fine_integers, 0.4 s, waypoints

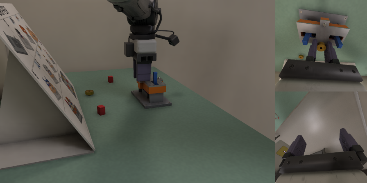R 446 68 321, -4 14 -99, 88 -46 -10, 94. L 508 423 76, 0 0 -100, -100 9 0, 24. Base. Camera -124 658 264, 89 -31 -33, -33 -94 1
44564,6806,32132,-25765,-15447,-581,9400,50811,42251,7553,-21176,23170,-15,2358,0,0,0

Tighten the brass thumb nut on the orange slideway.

44560,6818,32105,-25768,-15443,-571,9400,50776,42316,7549,-11874,29057,-36,42,-5,2,0
